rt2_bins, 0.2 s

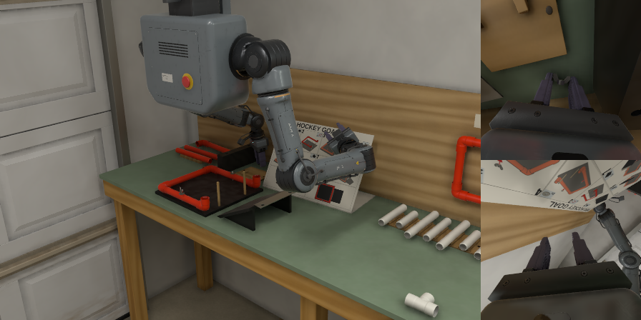R 505 -156 286, 58 81 11, -63 53 -57, 44. L 605 308 20, 11 -5 -99, 43 90 0, 33. Base. Camera -1010 -1184 873, 66 66 -36, 70 -71 -4

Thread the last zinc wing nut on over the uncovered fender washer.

0 128 128 128 128 128 128 136 124 125 147 128 128 128 174 128 128 128
